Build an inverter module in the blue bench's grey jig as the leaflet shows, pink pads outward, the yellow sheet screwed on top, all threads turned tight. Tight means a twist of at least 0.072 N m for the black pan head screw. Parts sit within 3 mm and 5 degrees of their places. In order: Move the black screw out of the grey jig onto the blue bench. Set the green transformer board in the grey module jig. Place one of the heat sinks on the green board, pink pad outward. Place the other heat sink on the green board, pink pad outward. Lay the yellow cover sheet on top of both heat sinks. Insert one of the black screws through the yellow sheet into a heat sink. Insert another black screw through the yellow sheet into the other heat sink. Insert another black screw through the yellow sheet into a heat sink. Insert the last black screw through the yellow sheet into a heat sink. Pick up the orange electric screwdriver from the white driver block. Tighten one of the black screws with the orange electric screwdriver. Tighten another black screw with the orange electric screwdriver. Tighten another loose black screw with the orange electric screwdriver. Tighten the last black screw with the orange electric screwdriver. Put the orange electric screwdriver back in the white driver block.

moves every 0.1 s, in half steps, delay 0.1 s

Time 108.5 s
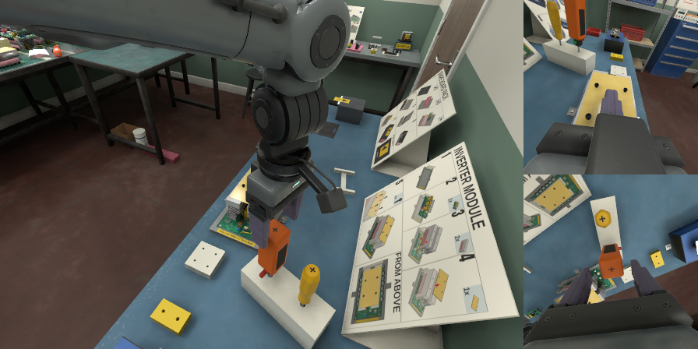C540 R510589320500600500433500425070e448496288 L503617384462530413409501541000e493565503

R500560500500500498500e508522503
R500562500e507528505
R500550500
R498534500
R498518500
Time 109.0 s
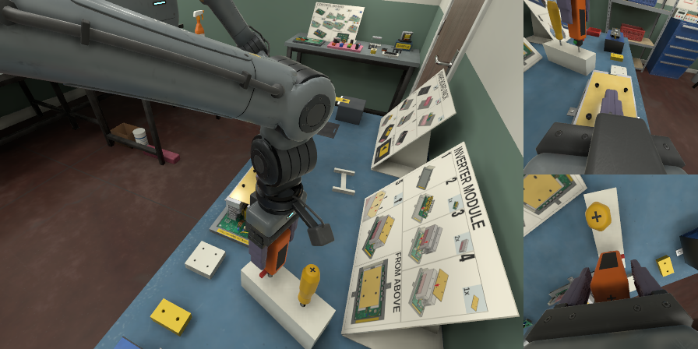C540 R510603320501600500433501425070e451501290 L503617384462530413409501540000e493566504

R500506500
hold
R500500500500500500460
R498500500500500500460
R498500500500500500460
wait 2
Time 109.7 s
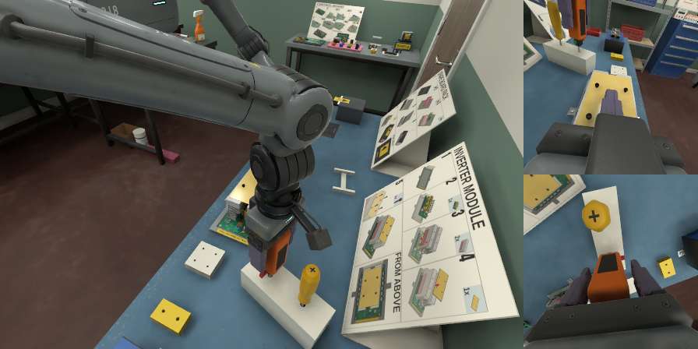C540 R510605320501600500433501425062e451503290 L503617384462530413409501540000e493566504

R500500500500500500460
R500500500500500500490
R500500500500500500490
R500500500500500500490
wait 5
R500474502
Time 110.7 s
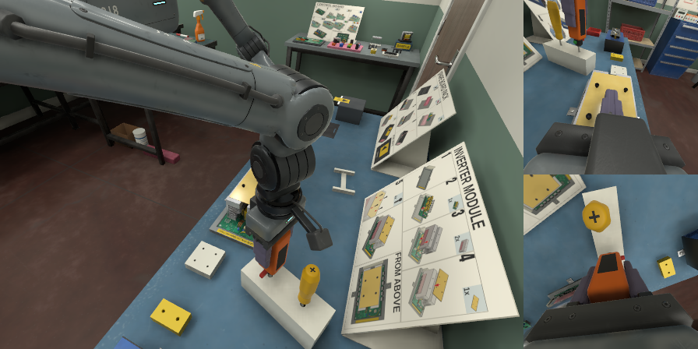C540 R510605320501600500433501425046e451503290 L503617384462530413409501540000e493566504

R500446502
R500422498
R500412500e489442494
R499414510500496500500e494432501
R499424526500490500500e501430510
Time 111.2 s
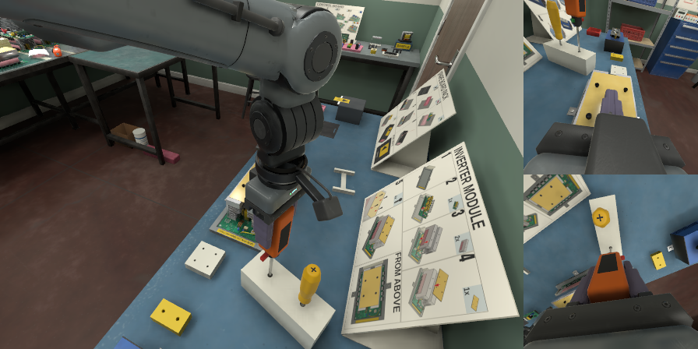C540 R510588320501600500434500425046e449494288 L503617384462530413409501540000e493565504

R495442556500482500500e515444522
R493454584500474502500e526456530
R491468602500470502500e537472537
R492476608500466500500e544466550
R490486610500464500500e547462559
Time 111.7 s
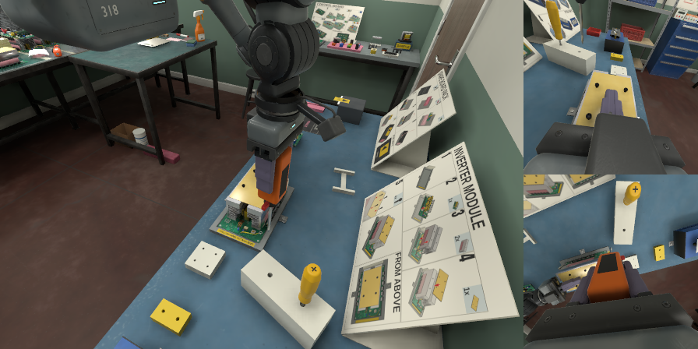C540 R508575341500600500452500412046e454480295 L503617384462530413409501540000e493565504

R490490610500466500500e548474563
R490494606500472500500e546490561
R491500596500476500500e543498558
R495508568502484500500e531502542
R497514540502492500500e521510527
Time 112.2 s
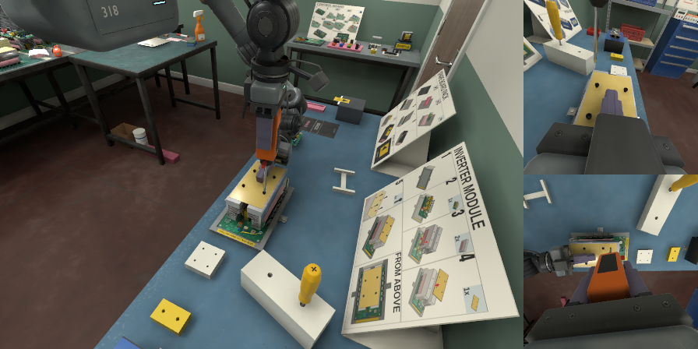C540 R506574369501600499478500402046e467475311 L503617384462530413409501540000e493566504

R498510516
hold
R500498500
hold
hold
R503510506498500502500
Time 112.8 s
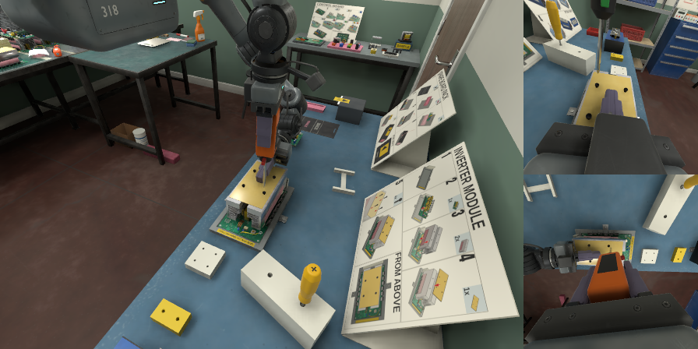C540 R506575372500600500480500402046e470476315 L503617384462530413409501540000e493565504

R504520513
R503520510
R501514504
R500508500
hold
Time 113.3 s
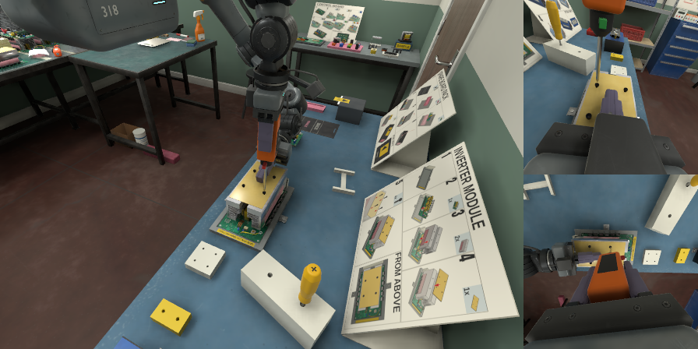C540 R506580374500600499480499402046e472479317 L503617384462530413409501540000e493565504

hold
R500500500
R500506500
R500512502
hold
R500502500
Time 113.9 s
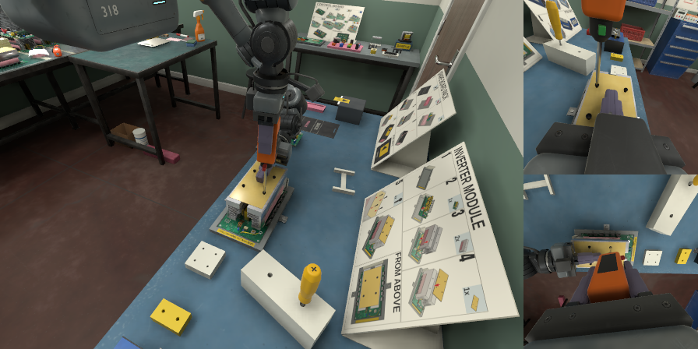C540 R506581374500600499480499402046e473480317 L503617384462530413409501540000e493565504

hold
R500504500
R500506500
hold
hold
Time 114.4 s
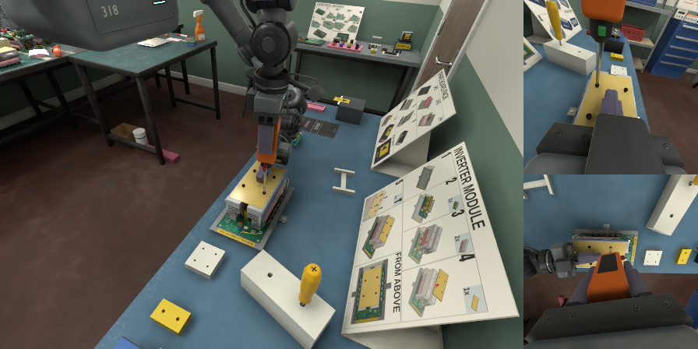C540 R507581374499600499480499402046e473480318 L503617384462530413409501540000e493565504

hold
hold
hold
hold
hold
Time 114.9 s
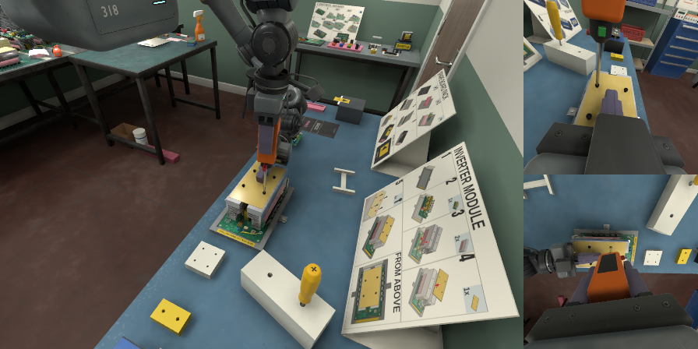C540 R507582374499600499480499402046e473480318 L503617384462530413409501540000e493565504

R498506500
hold
hold
R500506500
hold
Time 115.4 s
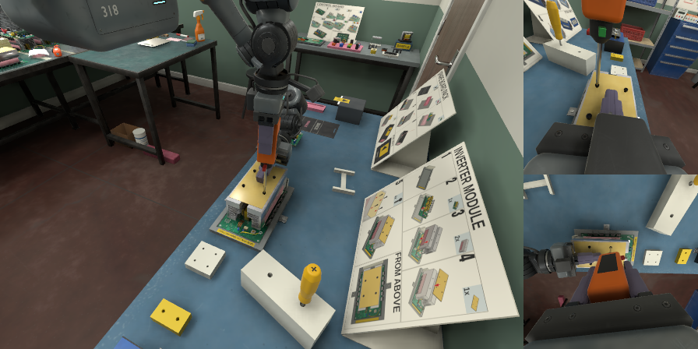C540 R507582374499600499480499402046e473480318 L503617384462530413409501540000e493565504

hold
hold
R498506500
hold
hold
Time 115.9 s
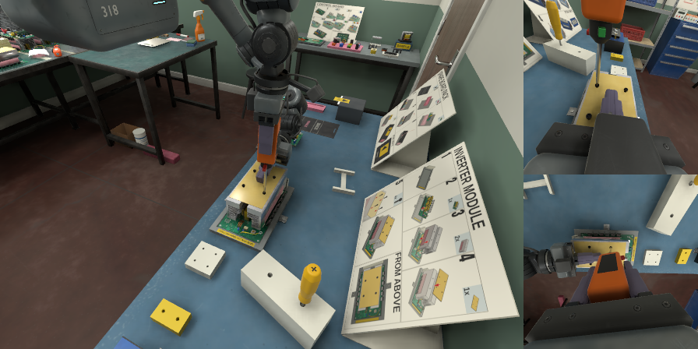C540 R507582374499600499480499402046e473480318 L503617384462530413409501540000e493565504

hold
R500506500
hold
hold
hold
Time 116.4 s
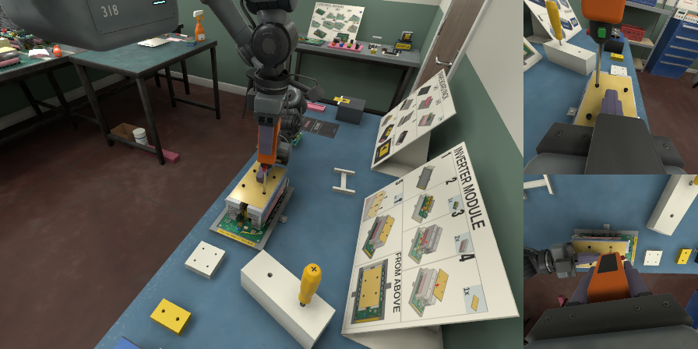C540 R507582374499600499480499402046e473481318 L503617384462530413409501540000e493565504

R498506500
hold
hold
hold
R500508500
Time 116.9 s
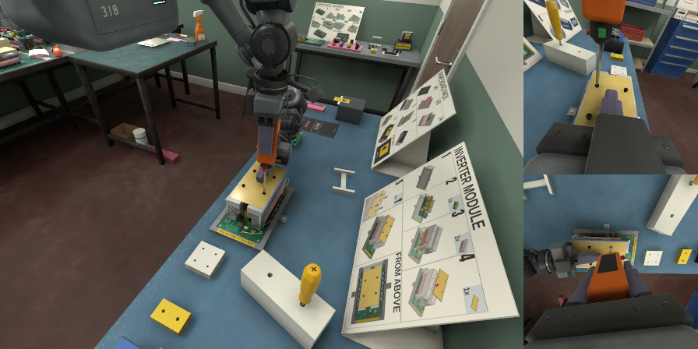C540 R507582374499600499480499402046e473481318 L503617384462530413409501540000e493565504

hold
R498506500
hold
hold
R500506500
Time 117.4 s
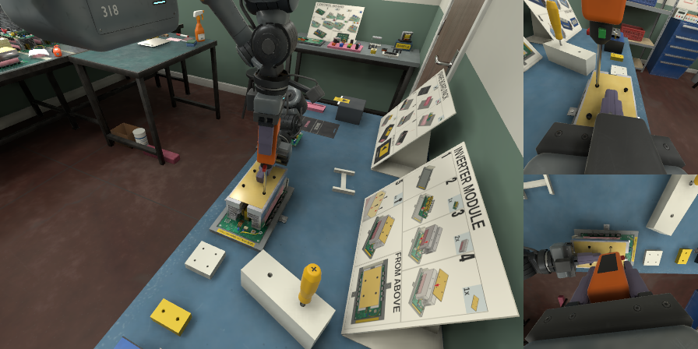C540 R507582374499600499480499402046e473481318 L503617384462530413409501540000e493565504

hold
R500508500
hold
R498506500
hold
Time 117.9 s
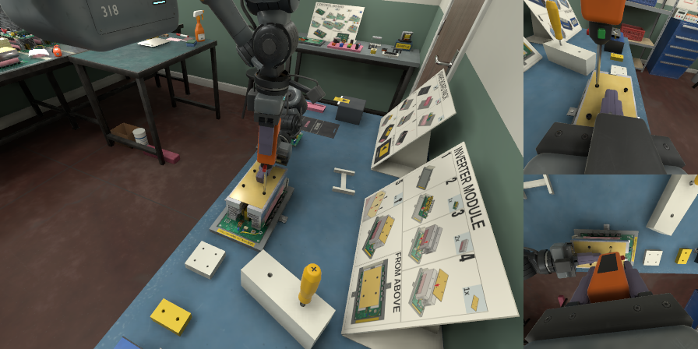C540 R507582374499600499480499402046e473481318 L503617384462530413409501540000e493565504

hold
hold
R500508500
hold
hold
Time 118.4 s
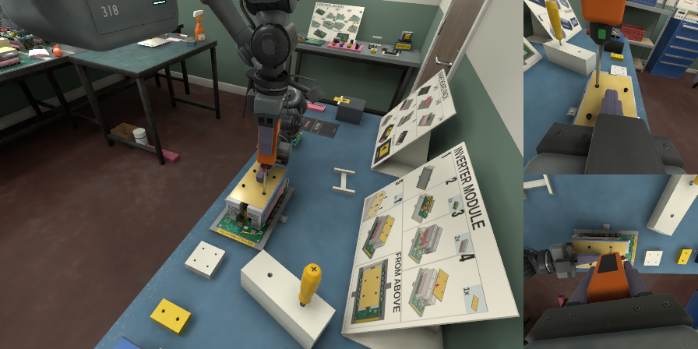C540 R507582374499600499480499402046e473481318 L503617384462530413409501540000e493565504

R498506500
hold
hold
R500508500
hold
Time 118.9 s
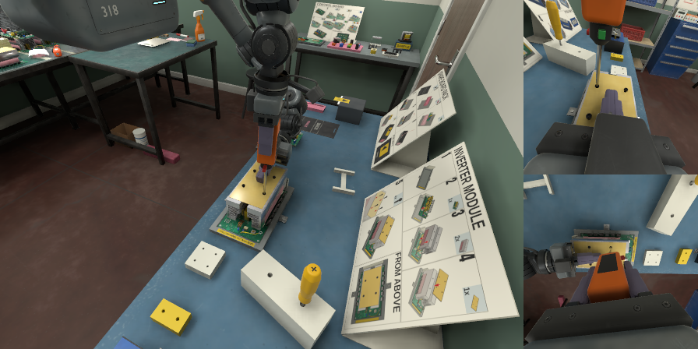C540 R507582374499600499480499402046e473481318 L503617384462530413409501540000e493565504

hold
hold
hold
R498506500
hold
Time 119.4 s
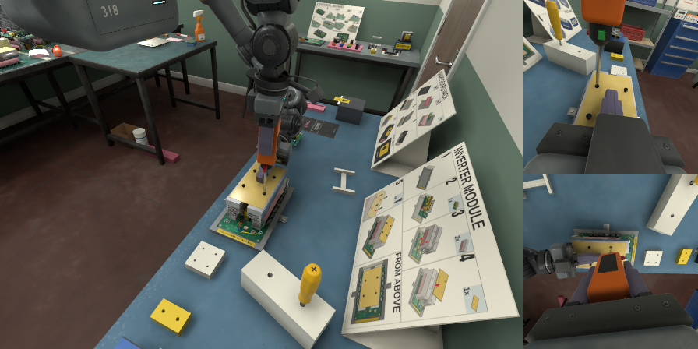C540 R507582374499600499480499402046e473481318 L503617384462530413409501540000e493565504

hold
R500508500
hold
hold
R498506500
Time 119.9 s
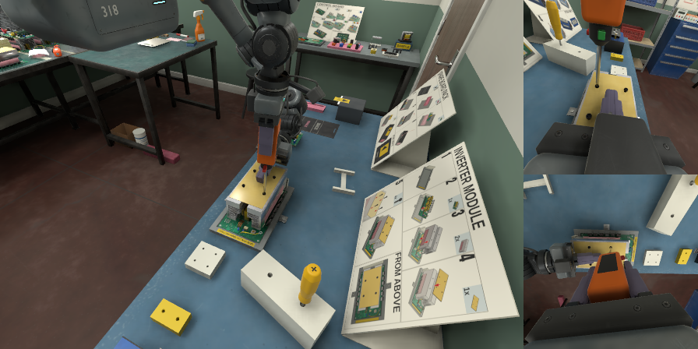C540 R507582374499600499480499402046e473481318 L503617384462530413409501540000e493565504

hold
hold
hold
hold
R500506500
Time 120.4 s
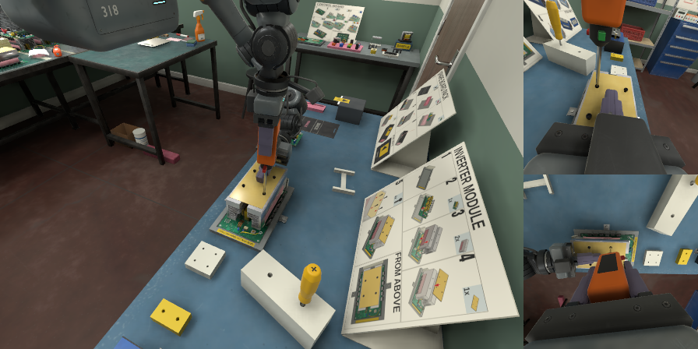C540 R507583374499600499480499402046e473481318 L503617384462530413409501540000e493565504

hold
R498508500
hold
hold
hold
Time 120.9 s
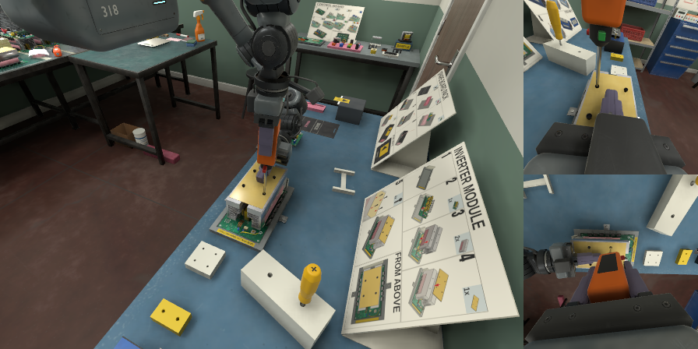C540 R507583374499600499480499402046e473481318 L503617384462530413409501540000e493565504

hold
R498506500
hold
hold
hold
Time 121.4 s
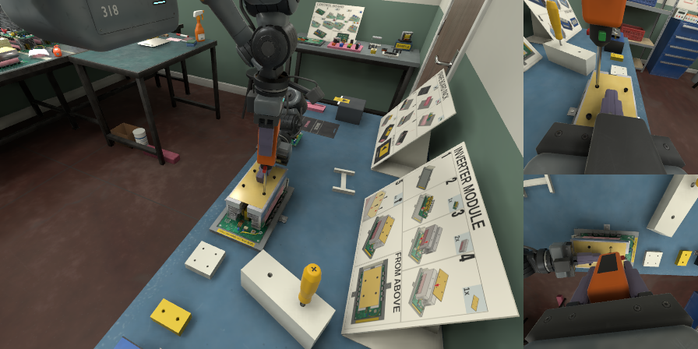C540 R507583374500600499482499402046e473481318 L503617384462530413409501540000e493565504

R500504500500500500500
R500500500500494500500
R498498500500492500500
R498498500500490500500
R500496500500490500500
R500494500500490500500
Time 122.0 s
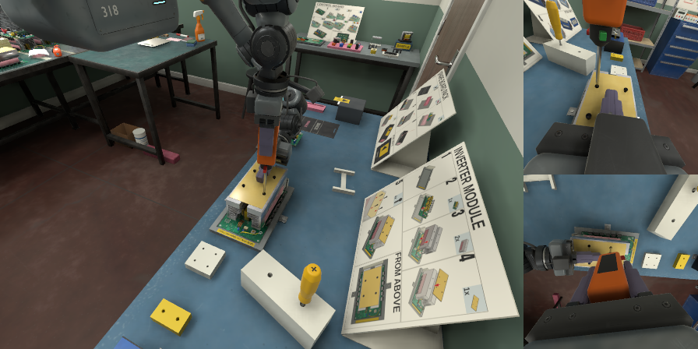C540 R507583374500600499488499401046e473481318 L503617384462530413409501540000e493565504

R500488500
R496482501
R481480508500504500500
R461482517500510500500
R444488525500516500500
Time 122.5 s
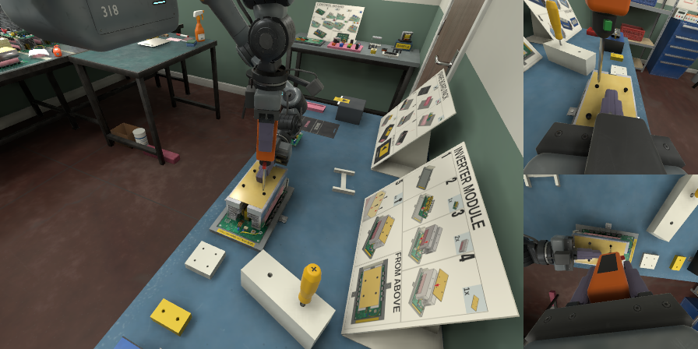C540 R505579375500600499491499400046e472479317 L503617384462530413409501540000e493565504

R438496526500518500500
R453506520500512502500
R476514511500506502500
R491510505
hold
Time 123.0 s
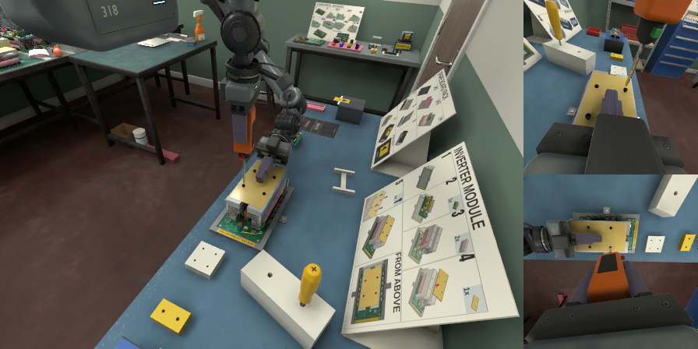C540 R493580380500600499479499402046e473480317 L503617384462530413409501540000e493565504

hold
hold
hold
R500502500
R500510500
R500510500
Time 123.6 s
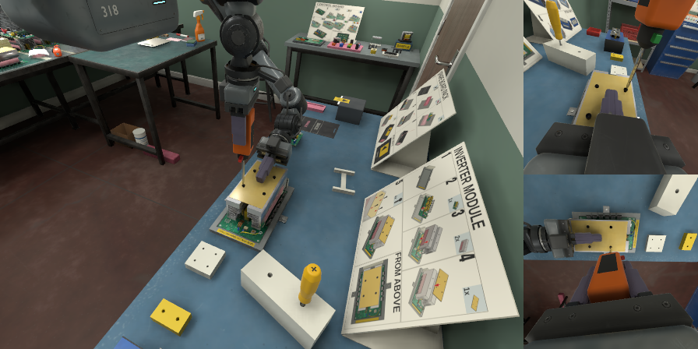C540 R492581380500600499479499402046e473481317 L503617384462530413409501540000e493565504

R500504500
R500502500
R500504500
hold
R498506500
hold
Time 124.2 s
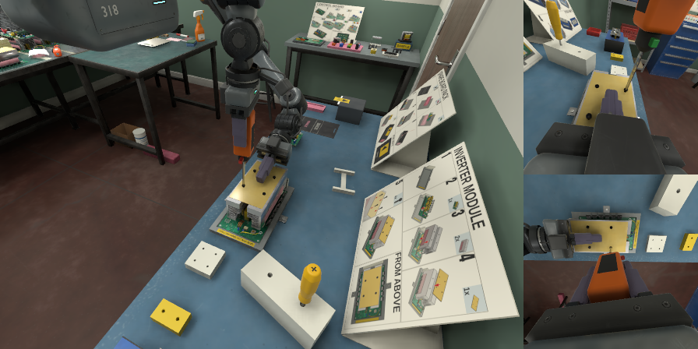C540 R493582380499600499479499402046e473481317 L503617384462530413409501540000e493565504

hold
hold
hold
hold
hold
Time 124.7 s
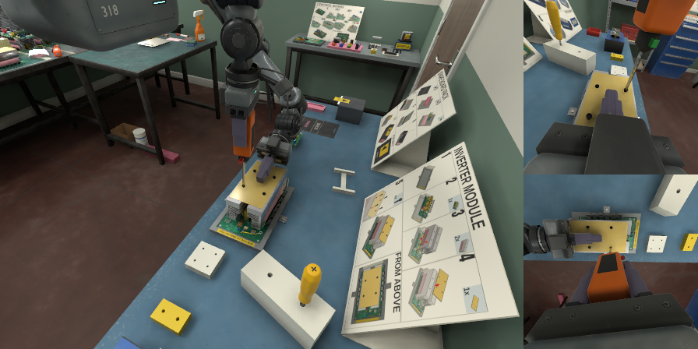C540 R493582380500600499479499402046e473481317 L503617384462530413409501540000e493565504

R500506500
hold
hold
hold
hold
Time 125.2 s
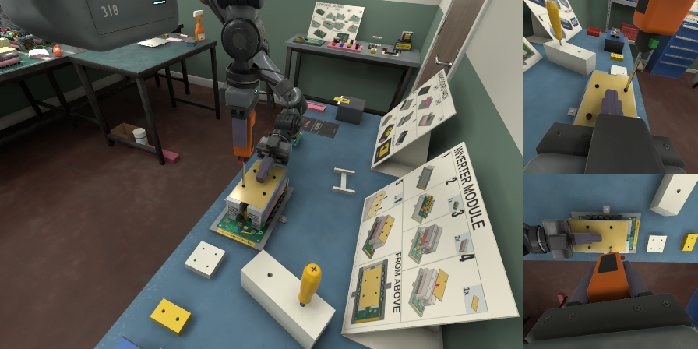C540 R493582380499600499479499402046e473482317 L503617384462530413409501540000e493565504

R498506500
hold
hold
hold
hold
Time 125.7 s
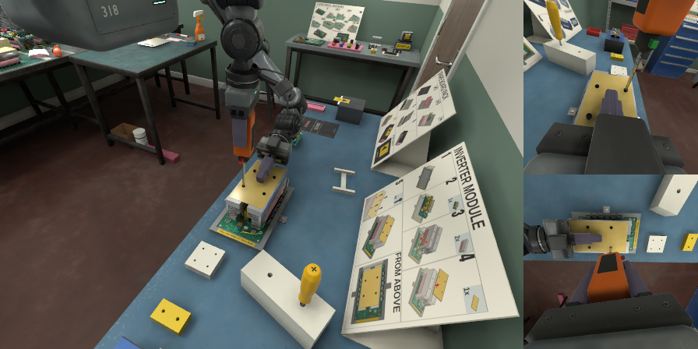C540 R493582380500600499479499402046e473482317 L503617384462530413409501540000e493565504

hold
hold
hold
R500506500
hold
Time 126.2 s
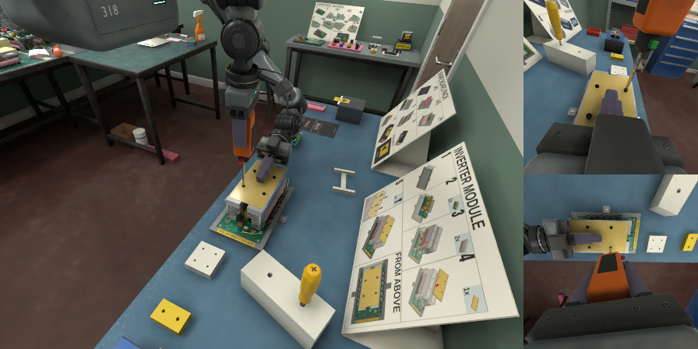C540 R492582380500600499479499402046e473482317 L503617384462530413409501540000e493565504

hold
R498506500
hold
hold
hold
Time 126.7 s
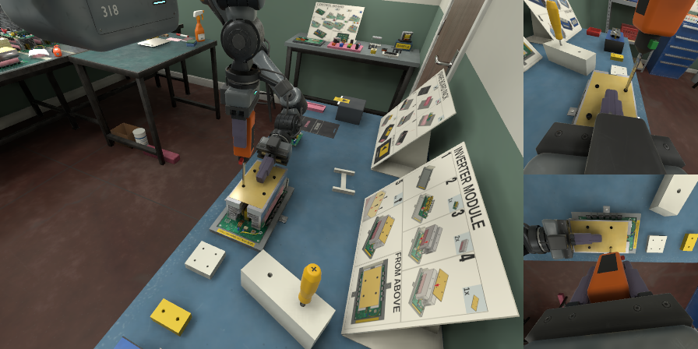C540 R493582380500600499479499402046e473482317 L503617384462530413409501540000e493565504

hold
hold
hold
hold
hold
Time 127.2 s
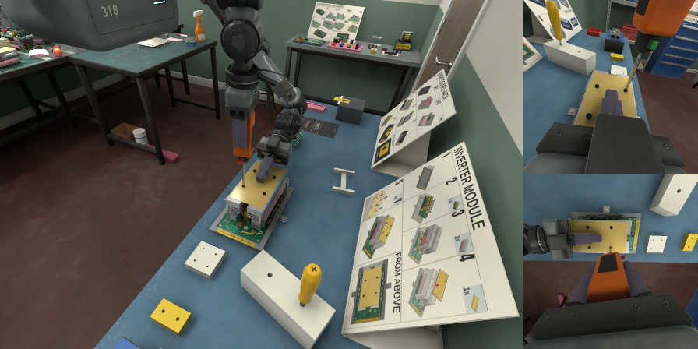C540 R493582380499600499479499402046e473482317 L503617384462530413409501540000e493565504

hold
R498506500
hold
hold
hold
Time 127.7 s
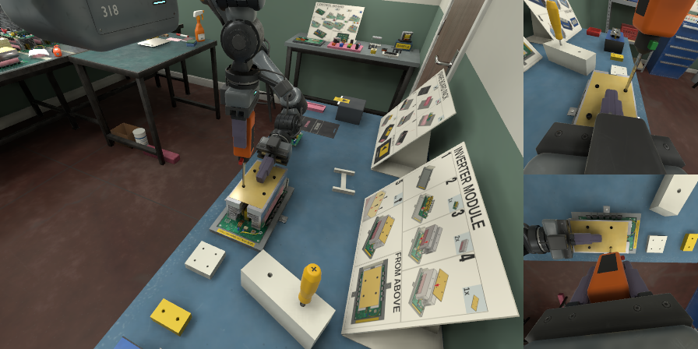C540 R493582380500600499479499402046e473482317 L503617384462530413409501540000e493565504

hold
hold
hold
R500506500
hold
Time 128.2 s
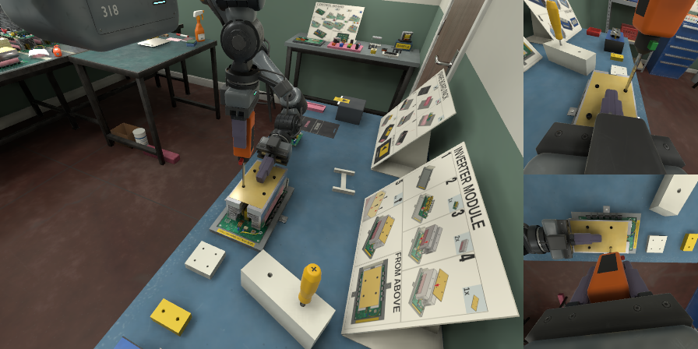C540 R492582380500600499479499402046e473482317 L503617384462530413409501540000e493565504

hold
hold
hold
hold
hold
